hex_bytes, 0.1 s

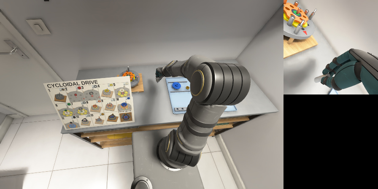R 114 566 503, 0 100 3, -31 -3 95, 4, tips 13 30 105, 20 46 105, 6 47 106. Base. Head -6 57. Camera 690, 0 83 55, 100 0 0

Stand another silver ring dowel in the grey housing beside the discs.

8CC8D97E27EE817799FFF800800800800800800800800800800800800800800
